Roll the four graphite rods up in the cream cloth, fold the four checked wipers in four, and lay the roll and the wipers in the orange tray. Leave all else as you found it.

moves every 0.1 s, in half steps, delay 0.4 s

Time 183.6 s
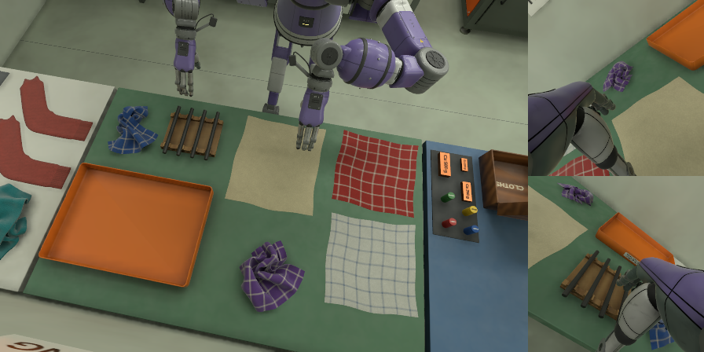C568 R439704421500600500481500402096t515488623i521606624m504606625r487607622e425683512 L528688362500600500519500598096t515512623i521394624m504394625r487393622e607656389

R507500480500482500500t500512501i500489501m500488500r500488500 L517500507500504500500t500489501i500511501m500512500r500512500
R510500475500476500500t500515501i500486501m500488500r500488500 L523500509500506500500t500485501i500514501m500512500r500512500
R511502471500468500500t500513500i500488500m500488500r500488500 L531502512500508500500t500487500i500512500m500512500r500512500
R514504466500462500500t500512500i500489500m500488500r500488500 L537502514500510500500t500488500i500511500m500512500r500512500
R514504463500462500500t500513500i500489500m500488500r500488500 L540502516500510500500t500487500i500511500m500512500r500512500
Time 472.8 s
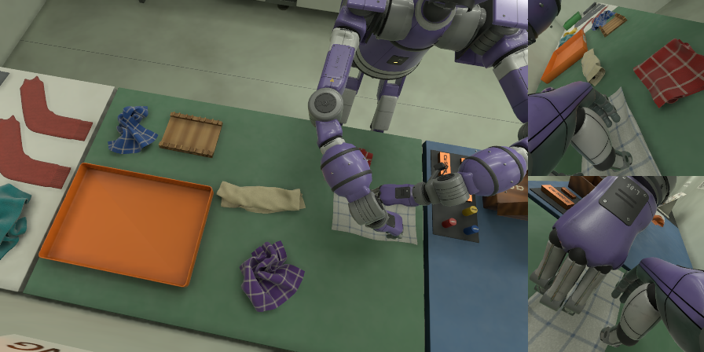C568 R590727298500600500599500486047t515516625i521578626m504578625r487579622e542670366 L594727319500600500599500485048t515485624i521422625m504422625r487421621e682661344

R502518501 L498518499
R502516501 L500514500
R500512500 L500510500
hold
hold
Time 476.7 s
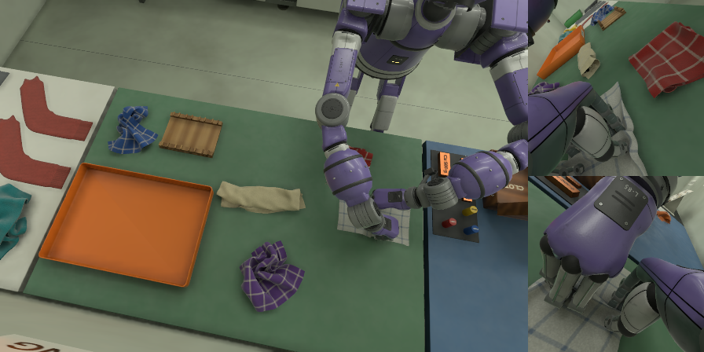C568 R591736298499600500599501486006t516533624i521555626m504555625r487555622e547674366 L594736319499600499599501486008t514469625i521447626m504444626r487445622e680667345

Rt500506499i499496499m500498499 Lt502486496i499506498m500504498
Rt500512497i499494498m500497498
Rt500515496i499493497m500497498
hold
R498508499i499492497 Li500505498
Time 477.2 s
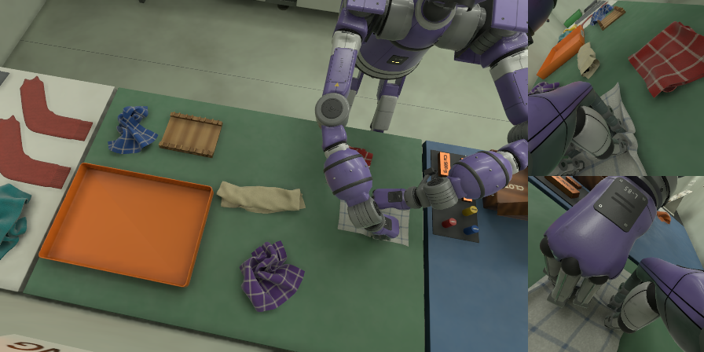C568 R591736298500600500599500486002t515533625i521551626m504550626r487547622e547674366 L594736319499600499599501486005t514468625i521450625m504446626r487451622e680667345

hold
hold
R498502499 L503504500
R498498499 L504498501
R501488498 L504490501
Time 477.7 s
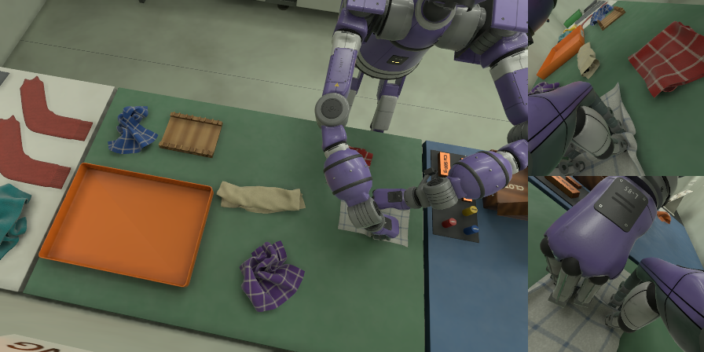C568 R591736298499600500599501486001t515535625i521552626m503550625r487547622e547674366 L594736319499600499599501486003t514467625i521451625m504448625r487452622e680667345

R501480498 L504482501
R501476498 L504476501
R501476498 L504476501
R503474500 L503476500
R503474500 L503476500
R503476500 L503476500
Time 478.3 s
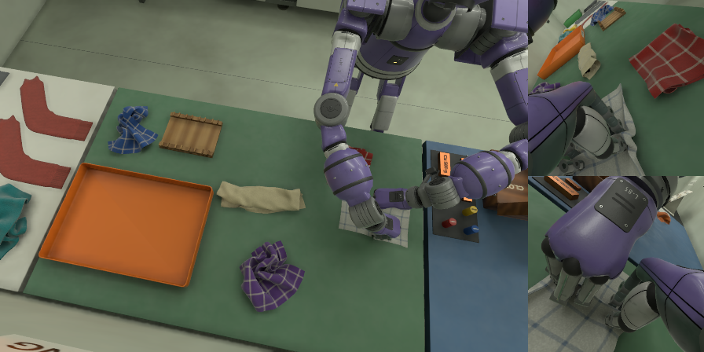C568 R591733298499600500599501486001t515536625i521552626m503550625r487547622e546673366 L594734319499600499599501486001t514466625i522451625m504449625r487452622e682666345

R503478500 L502478501
R501482498 L502482501
R501486498 L503486500
hold
R500496500 L500498500
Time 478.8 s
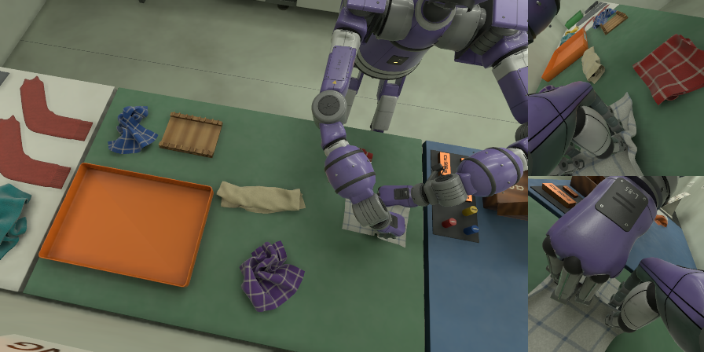C568 R592727298499600500599501486001t515536625i521552626m503550625r487547622e544670366 L595727319499600499599501486001t514466625i522451625m504449625r487452622e683663345

hold
hold
R503496500 L506494499
R508488499500502500500 L513488499500502500500
R516478499498504499500 L518478498500504500500
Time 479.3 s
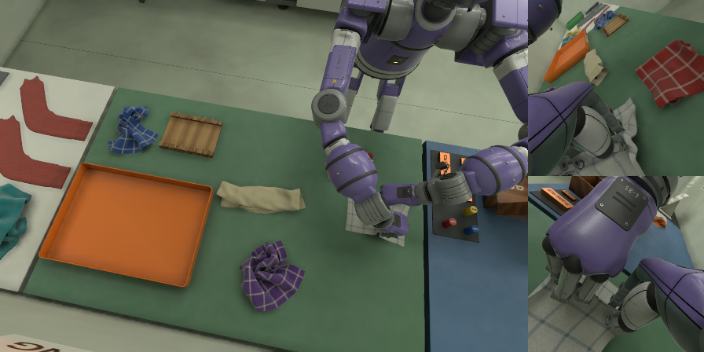C568 R592725298499600500599501486001t515536625i521552626m503550626r487547622e544670366 L595725319499600500599501486001t514466625i522451625m504449625r487452622e684662345

R520474499498506499500 L523474499501504498500e513484502
R521470498 L524470497501504498500e515480503
R521470498500504500500 L524470497501504498500e517482504
R523470499500504500500 L523470499e518484505
R522470500 L523468499500502500500e517486504
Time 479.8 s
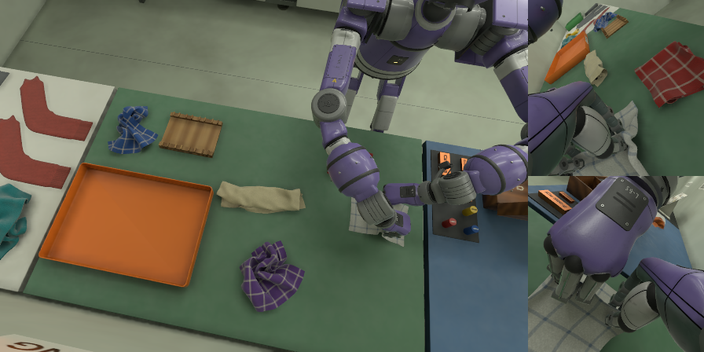C568 R595721297500600500599500484001t515536625i521552626m503550626r487547622e543668366 L599721318499600500599500484001t514466625i522451625m504449625r487452622e686660346

R522468500 L523466499e520484507
R520468499 L523468499
R523468499 L524468497
R521468498 L523468499
R521468498 L522468500
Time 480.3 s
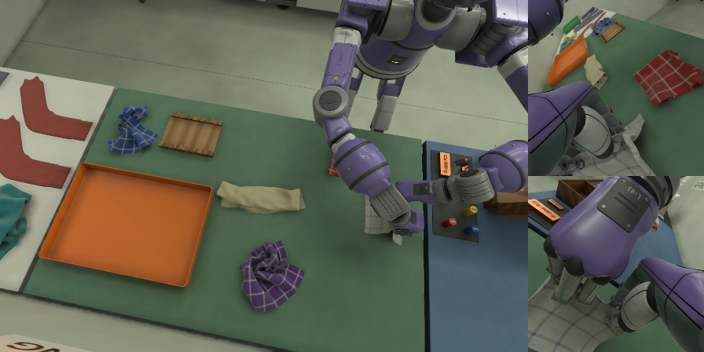C568 R600714297500600500598500481001t515536625i521552626m503551626r487547622e544664364 L604713318500600500598500481001t514466625i522451625m504449625r487452622e691656347

R520466499e509476494 L520468499
R517472500 L516474499
R510480500 L510482500
R506490499 L504490501
L503496500
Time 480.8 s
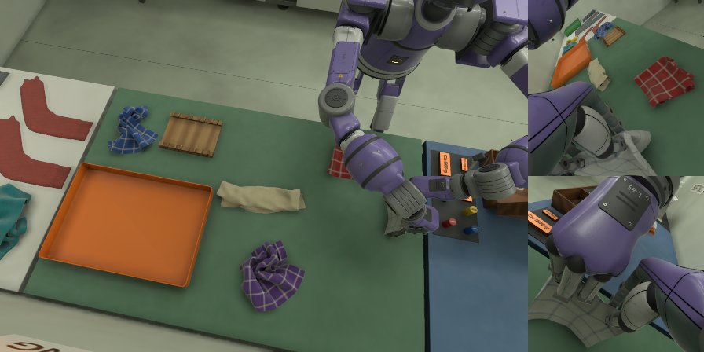C568 R606705297500600500598500481001t515536625i521552626m503551626r487547622e547659363 L610705317500600499598500481001t514466625i522451625m504449625r487452622e696652349

hold
hold
hold
hold
hold
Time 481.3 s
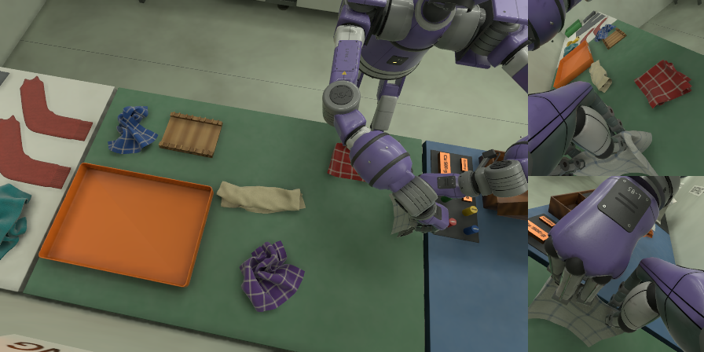C568 R608702297500600500598500481001t515536625i521552626m503551626r487547622e548658362 L612702317500600500598500481001t514466625i522451625m504449625r487452622e697651350

hold
hold
R497508500 L496506502
R492516501 L492514501
R484522501 L486524502
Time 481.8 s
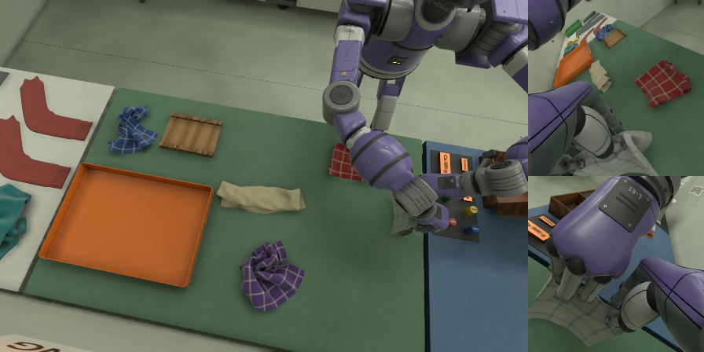C568 R608702297500600500598500481001t515536625i521552626m503551626r487547622e548658362 L612702317500600500598500481001t514466625i522451625m504449625r487452622e697651350

R479526502 L481528503e487506494
R475524504 L477526506e480504491
R473518503 L475518504
R470512501 L471512504500500500500
R467514502 L467512502501500498500
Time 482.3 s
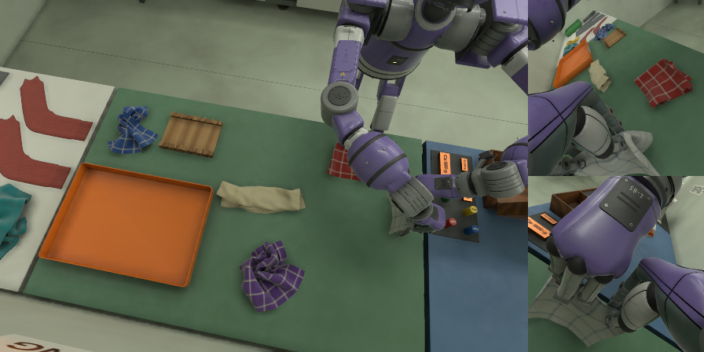C568 R606705297500600500598500481001t515536625i521552626m503551626r487547622e546660363 L610705318500600500598500481001t514466625i522451625m504449625r487452622e695653349

R463508501500500497500 L463508501500500497500
R461506500 L463508501500500497500
R463508501500500497500 L463508501500500497500
R463508501500500497500 L463510501500500497500
R464512502500500497500 L466512503498500496500e468496490
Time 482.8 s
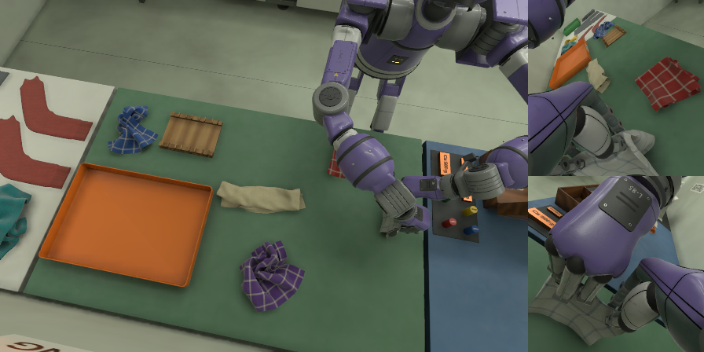C568 R597709298501600499598499481001t515536625i521552626m503551626r487547622e541663365 L601709318501600500598499481001t514466625i522451625m504449625r487452622e688654346

R466514503501500496500 L468514504e470494491
R469518505499500494500 L469516505500500497500
R471518504 L471518504501500496500
R471522504500500497500 L471522504499500494500
R472524502501500496500e485508514 L472524502498498496500
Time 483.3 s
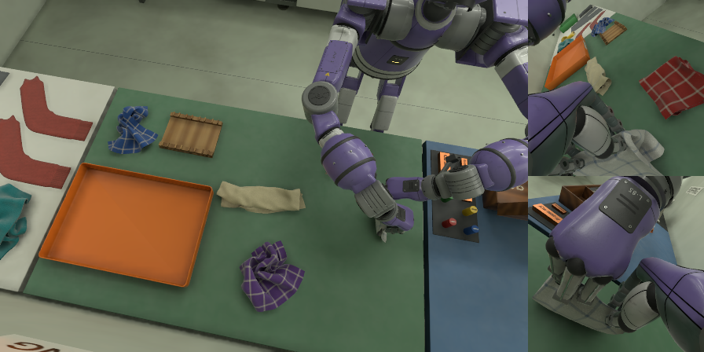C568 R588712298503600499598496481001t515536625i521552626m503551626r487547622e535666368 L592712319504600499598496481001t514466625i522451625m504449625r487452622e679654343

R471526504499500494500 L472526505498500496500
R473524503499500494500 L474524506498500496500
R472524505499500494500 L474526506499500494500
R472524505 L472524505
R472524505500500497500 L472524505500500497500
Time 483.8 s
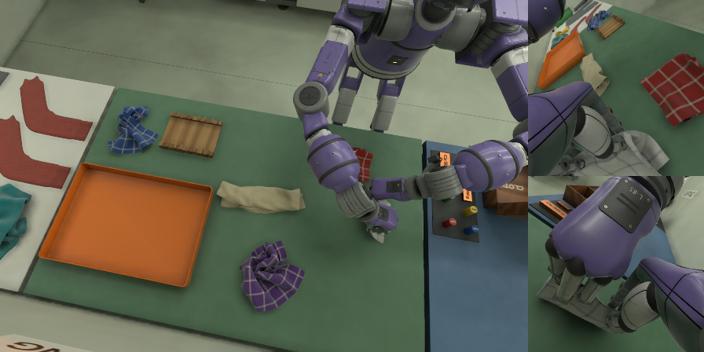C568 R581718299508600498598492481001t515536625i521552626m503551626r487547622e531669371 L585718320508600499598492481001t514466625i522451625m504449625r487452622e671655342

R475524504498500496500 L474524506498500496500
R475524504498500496500 L474524506499500494500
R472524505501500496500 L474524506
R472526505501500496500 L474526506500500497500
R474524506 L477526506498500496500
